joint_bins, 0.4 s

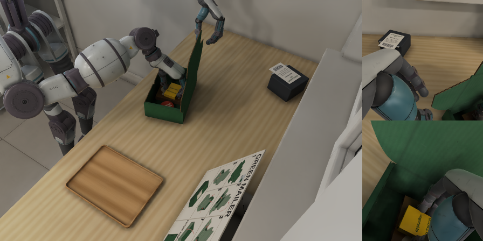R joints 36 17 -58 101 0 -83 61, 590 68 48, 0 0 -100, 100 -3 0, 45, tips 21 25 153, 30 90 155, 6 91 154. L joints 26 48 -22 105 61 -60 41, 643 262 184, -10 -55 -83, -99 -5 15, 24, tips 22 -36 153, 29 -80 155, 6 -81 154. Torso joints 566. Base. Camera 945 -738 928, -23 59 -78, 92 39 2

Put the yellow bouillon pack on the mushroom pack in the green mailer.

127 128 128 126 127 130 128 65 128 128 128 128 128 128 128 128 128 128 128 128 128 128 128 128 53 128 128 128 128 128 128 128 128 128 128 128 128 128
